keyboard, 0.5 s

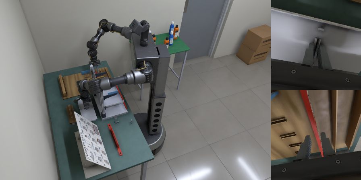R -362 1499 1711, 13 94 -32, 93 0 38, 24. L -394 1519 1252, 0 100 0, -36 0 93, 12. Base. Camera 2428, 2 72 70, 100 -3 0

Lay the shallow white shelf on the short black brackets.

L> a19 r101 s12 k3 e15 j3 x12
